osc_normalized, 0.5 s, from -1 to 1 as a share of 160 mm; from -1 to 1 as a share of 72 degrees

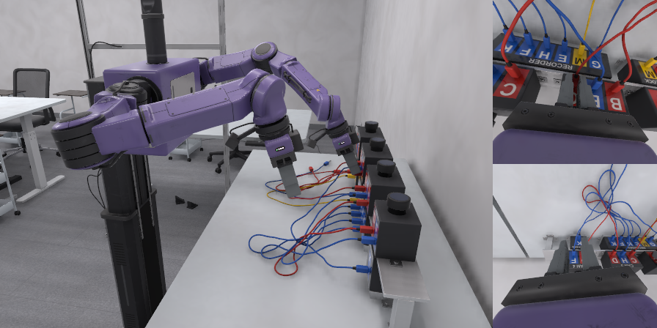R 501 -377 1114, 29 7 -95, -25 97 0, 26. L 661 14 1010, 45 1 -89, 0 100 1, 13. Base. Camera 560 -1086 1446, -20 91 -37, 98 21 -1

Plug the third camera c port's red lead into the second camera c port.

[0.000, 0.000, 0.000, 0.000, 0.000, 0.000, 0.45, -0.023, 0.007, 0.021, 0.002, -0.010, 0.003, 0.99, 0.000, 0.000, 0.000]
